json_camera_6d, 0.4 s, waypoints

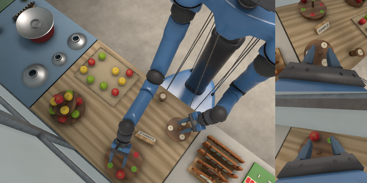R -105 366 1212, -23 88 42, -95 -30 10, 61. L 236 190 1247, -67 37 65, -21 -92 32, 40. Base. Camera 1373, 0 -33 -94
{"right": {"position": [-0.105, 0.366, 1.212], "rotation": [-0.215, 0.379, -0.900, -0.949, -0.297, 0.102], "gripper": 0.061}, "left": {"position": [0.236, 0.190, 1.247], "rotation": [-0.717, -0.080, -0.693, -0.208, -0.924, 0.321], "gripper": 0.040}, "base": [0.000, 0.000, 0.000]}

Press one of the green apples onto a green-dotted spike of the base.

{"right": {"position": [-0.137, 0.228, 1.261], "rotation": [-0.281, 0.359, -0.890, -0.912, -0.389, 0.131], "gripper": 0.061}, "left": {"position": [0.236, 0.189, 1.247], "rotation": [-0.717, -0.080, -0.692, -0.208, -0.924, 0.322], "gripper": 0.040}, "base": [0.000, 0.000, 0.000]}
